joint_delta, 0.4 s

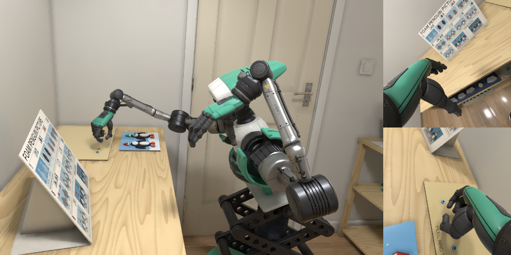R joints 95 39 -39 64 80 -88 -36, 705 -270 48, -2 -1 -100, 62 78 -2, 6, tips 18 32 106, 18 63 108, 7 43 74, -10 41 66, -21 39 60. L joints 158 90 -65 125 110 -115 40, 339 330 273, 1 0 -100, -100 1 -1, 96, tips 15 12 123, 21 -106 124, 4 -106 125, -13 -107 122, -28 -104 102. Torso joints 66. Base. Camera 528 1135 561, -15 -94 -29, -99 13 7

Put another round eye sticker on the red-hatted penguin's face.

R532417486382503506385499t500499500i500501501m500500500r500500500l500500500 L500500500500501500501500
